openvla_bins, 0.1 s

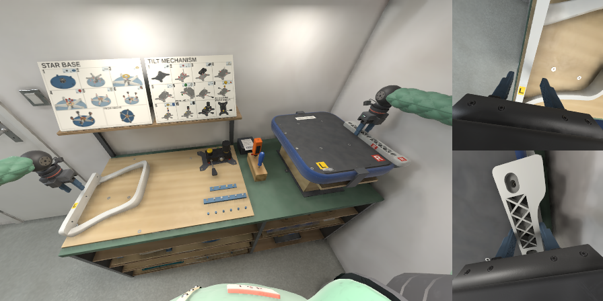R 747 -100 832, 1 73 68, 99 -12 12, 46. L -764 193 761, 6 72 69, 98 -16 7, 55. Base. Head -6 43. Camera 1533, 0 -73 -69

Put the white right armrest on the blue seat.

128 128 128 128 128 128 83 128 128 128 128 128 128 127 128 128 128 128 128
